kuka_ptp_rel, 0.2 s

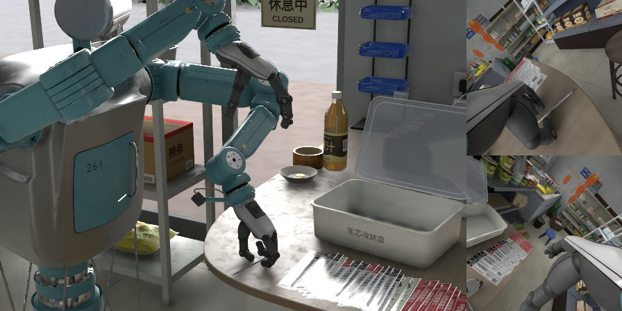R joints 126 17 -77 88 75 -98 68, 565 -40 351, 0 0 -100, 100 0 0, 96, tips 15 -12 123, 21 106 124, 4 106 125. L joints 99 27 -112 113 36 -66 93, 512 54 -5, 0 0 -100, -97 23 0, 11, tips 17 -29 106, 18 -65 107, 6 -44 74. Torso joints 189. Camera 1152 -1132 678, -48 82 -31, 87 50 -2

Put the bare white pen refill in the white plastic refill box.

L: GRIP(5.9)
L: SET_thumb({thumb_x 0.0, thumb_y -5.0, thumb_z 0.0})
L: SET_index({index_x 0.0, index_y 4.3, index_z 0.7})
